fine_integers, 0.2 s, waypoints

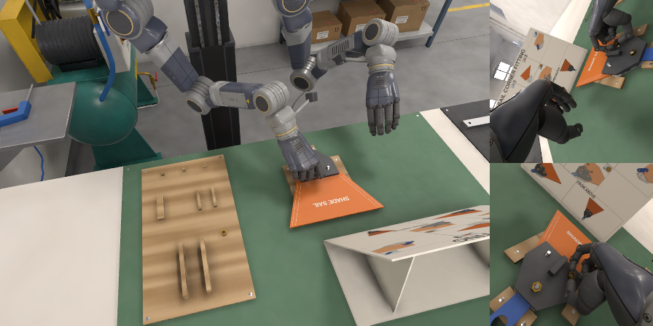R 449 171 12, -1 14 -99, 95 31 4, 4, tips 16 34 105, 24 61 107, 6 43 71, -10 40 64, -21 39 57. L 400 377 96, 33 18 -93, -83 52 -20, 30, tips 15 -24 125, 21 -69 126, 4 -69 125, -12 -70 122, -27 -72 109. Base. Camera 909 -79 699, -61 11 -78, 22 98 -3
44867,17143,1226,-17851,-24736,-1626,359,1634,3350,10549,2361,6114,10650,634,4306,7145,-953,4021,6372,-2132,3900,5732,39987,37696,9593,-13728,23870,-188,3012,1464,-2414,12482,2098,-6916,12585,409,-6936,12542,-1244,-6992,12167,-2714,-7229,10918,0,0,0

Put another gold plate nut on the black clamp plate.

45045,17230,1273,-14085,-27299,-1871,0,1985,5173,9586,2128,4486,9796,633,4366,6963,-954,4078,6196,-2126,4008,5612,39991,37722,9597,-13722,23861,-175,2980,1476,-2398,12485,2100,-6898,12582,412,-6907,12563,-1247,-6987,12170,-2714,-7218,10918,7,3,1
